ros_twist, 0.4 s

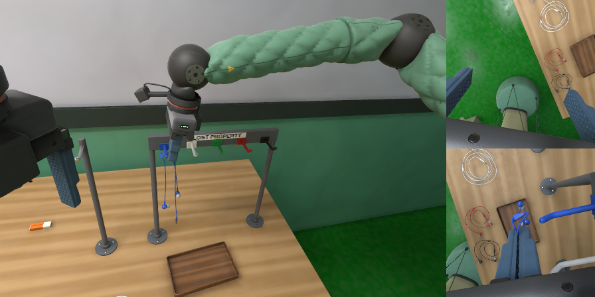R 904 -196 414, 14 11 -98, 61 -79 0, 1. L 850 163 557, 0 0 -100, 0 -100 0, 110. Camera 628 247 774, 27 -80 -54, -92 -38 9

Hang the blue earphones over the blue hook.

right_twist: {linear: {x: 0.009, y: -0.007, z: -0.005}, angular: {x: 0.00, y: 0.00, z: 0.00}}
right_gripper: {position: 0.000}
left_twist: {linear: {x: 0.000, y: 0.000, z: 0.000}, angular: {x: 0.00, y: 0.00, z: 0.00}}
left_gripper: {position: 0.110}
